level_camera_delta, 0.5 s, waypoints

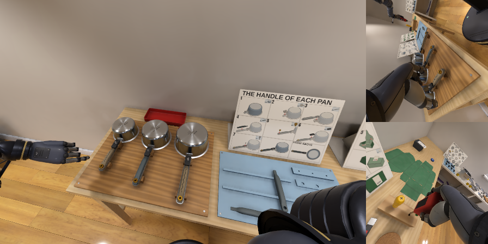R 927 405 93, 0 100 2, 98 1 -19, 36, tips 15 27 124, 21 77 125, 4 78 125, -13 74 122, -27 87 110. L -420 523 321, 17 82 55, -98 7 21, 51, tips 15 -2 125, 15 -92 125, 6 -44 74, -10 -40 66, -22 -39 60. Base. Head -23 46. Camera 1434, 0 72 70, 100 0 0

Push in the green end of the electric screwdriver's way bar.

R498516494499501501485t502533487i500479495m500489498r500496499l500501500 L500500500500500500499t500501499i500500500m500500499r500500500l500500499 B500500500 E500500
